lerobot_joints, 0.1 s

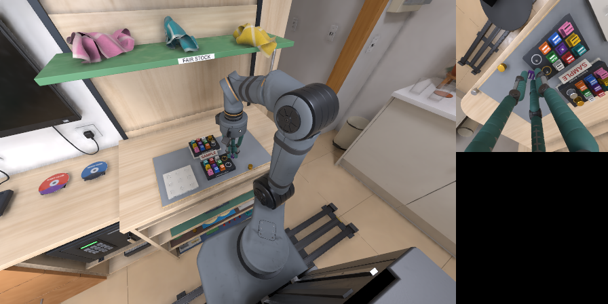R joints 41 -50 -6 115 -25 85 -17, 412 -66 78, 0 -1 -100, -3 100 -1, 19. Torso joints 609. Base. Head -24 48. Camera 12 136 582, 61 -28 -74, -41 -91 0
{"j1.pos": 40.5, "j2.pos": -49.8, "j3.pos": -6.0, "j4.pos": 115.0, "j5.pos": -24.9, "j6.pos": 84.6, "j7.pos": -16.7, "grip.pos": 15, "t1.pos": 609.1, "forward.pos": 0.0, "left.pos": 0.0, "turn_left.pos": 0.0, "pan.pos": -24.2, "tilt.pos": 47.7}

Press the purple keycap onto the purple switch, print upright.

{"j1.pos": 31.6, "j2.pos": -48.3, "j3.pos": -7.0, "j4.pos": 116.1, "j5.pos": -24.2, "j6.pos": 84.1, "j7.pos": 7.6, "grip.pos": 11, "t1.pos": 609.1, "forward.pos": 0.0, "left.pos": 0.2, "turn_left.pos": 0.0, "pan.pos": -24.2, "tilt.pos": 47.7}
